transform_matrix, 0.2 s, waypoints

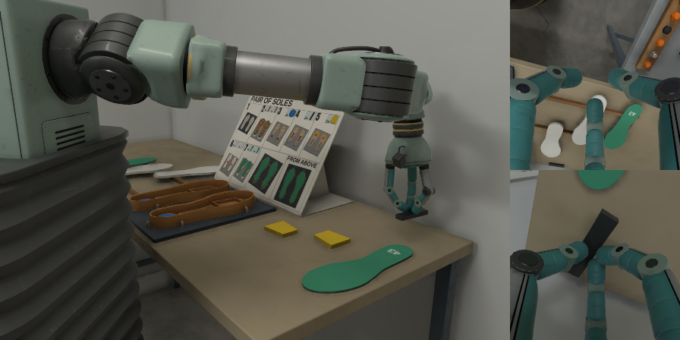R 360 -679 873, -5 -9 -99, 76 65 -10, 7, tips 0 -16 146, 8 6 145, -7 5 145. L 439 298 1046, 0 0 -100, -7 100 0, 29, tips 0 23 146, 20 -11 147, -19 -11 147. Base. Camera -524 -519 1176, 95 19 -26, 19 -98 -1
right matrix: -0.652 0.756 -0.050 0.360 0.757 0.647 -0.091 -0.679 -0.036 -0.097 -0.995 0.873; gripper: 0.007; thumb: 0.000 -0.016 0.146; index: 0.008 0.006 0.145; middle: -0.007 0.005 0.145
left matrix: -0.998 -0.067 0.005 0.439 -0.067 0.998 -0.001 0.298 -0.005 -0.001 -1.000 1.046; gripper: 0.029; thumb: 0.000 0.023 0.146; index: 0.020 -0.011 0.147; middle: -0.019 -0.011 0.147
base: 0.000 0.000 0.000

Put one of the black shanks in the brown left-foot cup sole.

right matrix: -0.893 0.449 -0.040 0.364 0.450 0.891 -0.057 -0.604 0.010 -0.069 -0.998 0.878; gripper: 0.000; thumb: 0.000 -0.012 0.145; index: 0.006 0.003 0.144; middle: -0.004 0.002 0.144
left matrix: -0.998 -0.067 0.005 0.439 -0.067 0.998 -0.002 0.298 -0.005 -0.002 -1.000 1.046; gripper: 0.030; thumb: 0.000 0.023 0.147; middle: -0.020 -0.012 0.147
